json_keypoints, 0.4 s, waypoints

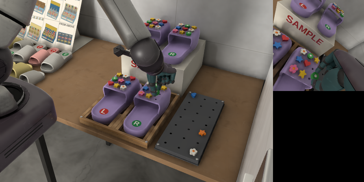R 462 -229 110, 3 0 -100, 100 -4 3, 8, tips 15 30 125, 16 62 126, 7 44 69, -10 41 61, -21 40 55. Base. Camera -232 -516 656, 71 37 -59, 46 -89 0
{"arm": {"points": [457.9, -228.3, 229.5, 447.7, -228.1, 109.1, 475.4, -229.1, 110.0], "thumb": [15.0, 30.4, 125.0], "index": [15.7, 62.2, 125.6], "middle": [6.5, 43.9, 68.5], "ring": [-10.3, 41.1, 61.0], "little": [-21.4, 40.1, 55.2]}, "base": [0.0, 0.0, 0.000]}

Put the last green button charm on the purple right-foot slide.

{"arm": {"points": [457.8, -227.8, 216.0, 451.4, -227.9, 95.8, 471.4, -228.6, 96.4], "thumb": [15.7, 36.3, 123.7], "index": [16.1, 57.6, 124.1], "middle": [6.4, 43.9, 68.3], "ring": [-10.5, 41.3, 61.0], "little": [-20.5, 39.4, 55.6]}, "base": [0.1, 0.2, 0.000]}
